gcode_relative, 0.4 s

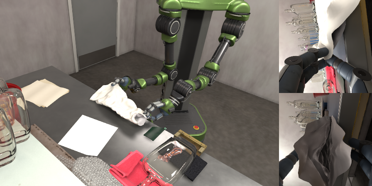R 394 -569 781, 75 -66 0, -9 -10 -99, 81, tips 0 -50 146, 12 48 147, -12 49 147. L 617 -404 794, 42 -91 -6, 17 14 -98, 0, tips 0 8 145, 12 -3 146, -12 -2 147. Camera 1350 -570 1403, -83 13 -55, 11 99 7

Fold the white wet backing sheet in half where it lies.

T1 G91 G1 X-0.2 Y-0.4 Z0.5 A-0.4 B0.2 C0.0 S71.3
T1 M100 (thumb) 0.0 8.3 0.0
T1 M100 (index) 0.0 -9.4 0.0
T1 M100 (middle) 0.0 -9.3 0.0
